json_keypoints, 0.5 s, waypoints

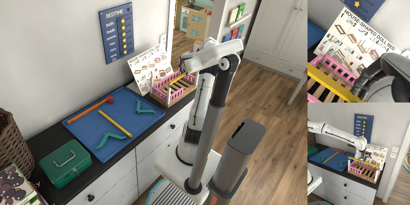R 433 -448 237, 3 -2 -100, 100 -6 3, 12, tips 21 50 176, 33 84 178, 8 83 177, -14 61 79, -31 60 72. Base. Camera -237 675 1086, 49 -57 -67, -75 -66 2
{"arm": {"points": [429.7, -445.5, 357.2, 417.5, -447.5, 236.7, 449.3, -449.4, 237.8], "thumb": [21.0, 50.4, 176.3], "index": [33.0, 83.6, 178.0], "middle": [8.2, 83.5, 177.5], "ring": [-14.3, 61.2, 79.2], "little": [-31.2, 59.7, 72.1]}, "base": [0.0, 0.0, 0.000]}

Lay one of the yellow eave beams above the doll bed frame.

{"arm": {"points": [429.3, -444.4, 353.8, 423.2, -446.9, 233.5, 443.2, -448.1, 234.2], "thumb": [24.3, 80.1, 164.8], "index": [30.6, 68.0, 172.4], "middle": [7.7, 69.3, 171.2], "ring": [-14.7, 60.9, 79.2], "little": [-30.4, 58.8, 72.4]}, "base": [-0.2, -0.2, 0.000]}
